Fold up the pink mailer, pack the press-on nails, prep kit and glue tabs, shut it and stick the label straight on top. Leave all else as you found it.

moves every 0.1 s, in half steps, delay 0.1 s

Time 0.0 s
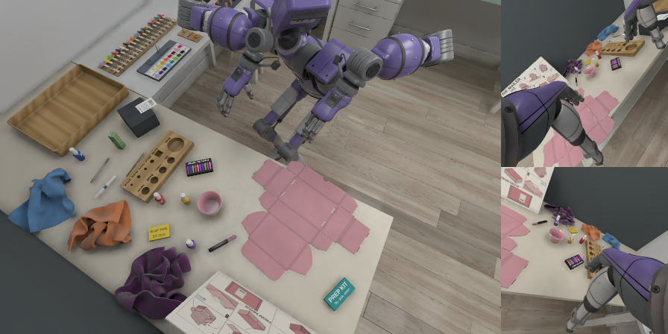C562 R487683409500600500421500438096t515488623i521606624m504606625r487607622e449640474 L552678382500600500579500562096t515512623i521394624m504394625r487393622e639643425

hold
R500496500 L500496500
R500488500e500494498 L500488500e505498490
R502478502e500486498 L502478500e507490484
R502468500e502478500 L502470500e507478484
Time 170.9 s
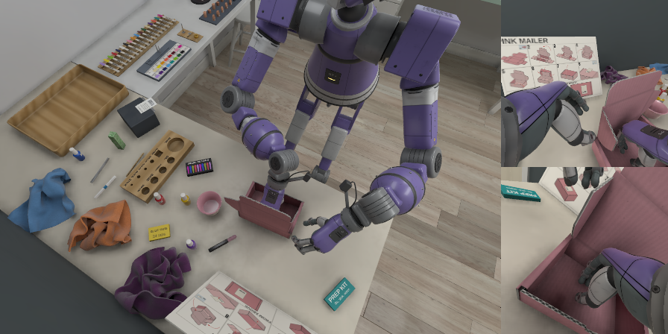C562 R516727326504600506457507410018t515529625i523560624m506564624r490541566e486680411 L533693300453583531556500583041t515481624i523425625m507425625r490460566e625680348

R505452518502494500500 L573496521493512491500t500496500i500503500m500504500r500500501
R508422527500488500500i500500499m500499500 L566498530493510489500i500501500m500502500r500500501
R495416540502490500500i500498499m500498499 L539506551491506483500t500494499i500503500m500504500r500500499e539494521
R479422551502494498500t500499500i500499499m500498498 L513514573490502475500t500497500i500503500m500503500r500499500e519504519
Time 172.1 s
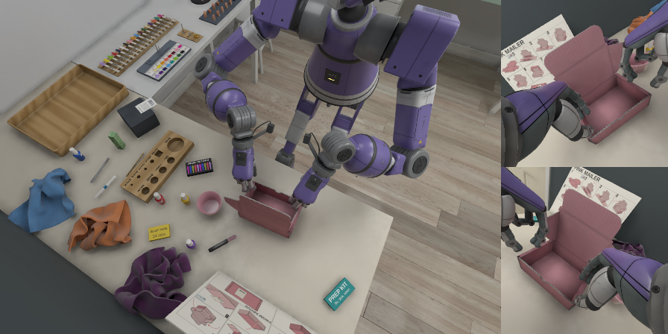C562 R497703346521598502478507403032t515523625i524570625m506571625r490541566e462669438 L531702331495599512554493584021t515471625i523435626m507435625r490460566e615686352

R442496526491486481500t500493500i500507500m500506500 L427548507495494488500
R444496526493486482500t500499500i500501500m500501500 L445574478
R442496526493486482500t500493500i500506500m500506500 L460592461
R444496526493488482500i500505500m500505500 L471596460
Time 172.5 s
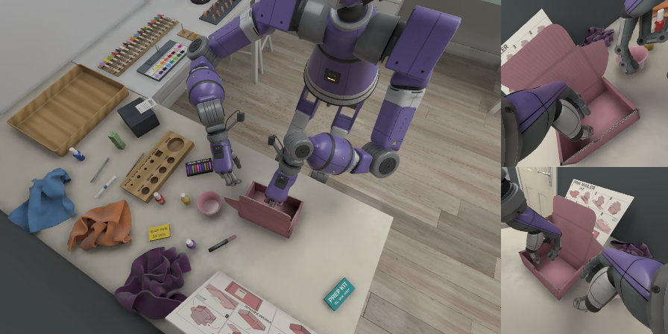C562 R485701352535593499490503401041t515519625i524575625m506575625r490541566e457662451 L515712333505600508549491586021t515471625i523435626m507435626r490460566e596687354

R465498516495492488500t500495500 L484568475
R488498505 L497538490e506502500
L504522496
L504518498
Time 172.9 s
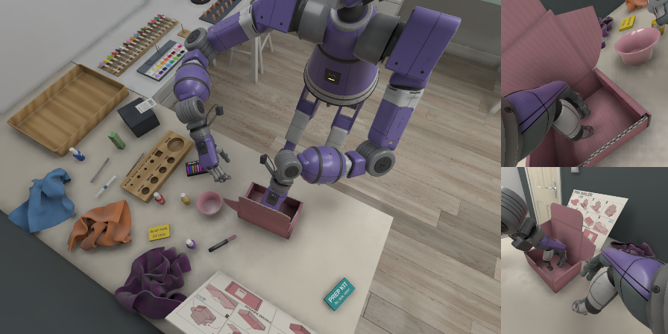C562 R477700356544590498496499400051t515514625i524580625m507580625r490541566e456659455 L511726327505600508550491586021t515471625i523435626m507435626r490460566e595687356

L504518500500500500500
hold
Li501498501
Li501497501m500497501
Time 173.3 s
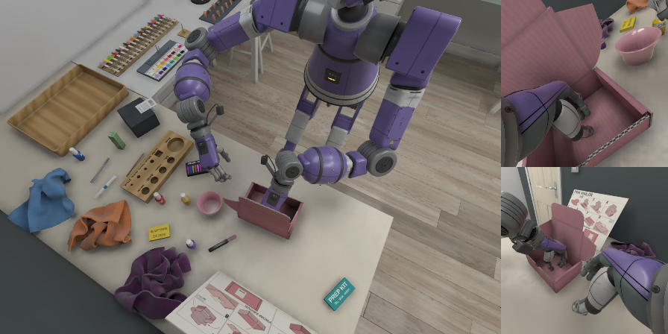C562 R477700356544590498496500400051t515514625i524580625m507580625r490541566e456659455 L510727327503600506550493586019t515471625i523437625m506437625r490460566e596688356

Rt500499500i500501500m500501500 Li501496501
R495498490500508498500t500497500i500503500m500503500 Lm500496501
R489496477500516498500t500499500i500501500m500501500
R488494471500520498500t500495500i500504500m500505500 L504516500i501495501m499495501
R488494471500520498500t500498500i500502500m500502500
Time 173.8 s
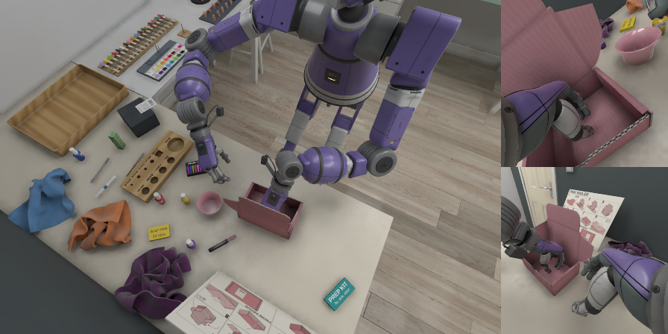C562 R476700354544590496491500400055t515512625i524582625m507582625r490541566e456659454 L510727327503600506550494586019t515471625i523437625m507437625r490460566e596688356

R488496473498520498500t500494500i500506500m500506500
R488496471498520498500t500498500i500502500m500502500 Li501495502m500495501
R483496457498520496500t500495500i500504500m500504500 Li501494502m500494502
R480496441498520496500t500499500i499500500m499500500
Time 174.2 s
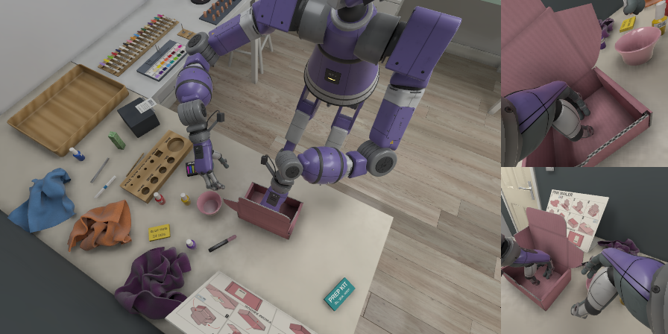C562 R474698347545589488475499403064t515508625i524587625m507587625r490541566e457661451 L510727327503600506550494586020t515471625i523437624m506437625r490460566e596688356

R481498431498512496500
R480500433498504494500i500498500m500498500 Lm500494502
R481502431498500494500i500499500m500499500 Li502493503
R481504431498500494500t501506500i500497500m500497500r500500498
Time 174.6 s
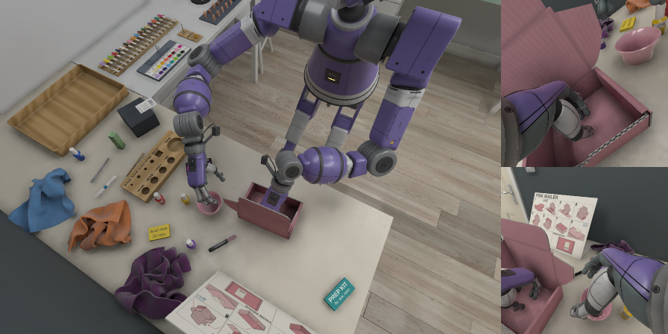C562 R470698334547586483466500406065t515506625i523587625m506587625r490541566e459664439 L510727327503600506550493586020t515471625i523437625m506436625r490460566e596688356

R485506431497498490500t500503500i500496500m500496500r501500500 Lm500493502
R491510431493494486500t500504500i500495500m500495500 Li502492502
R514518439491492479500t500503500r500500501
R541526451492492473500t500504500r499500500 Li502491501
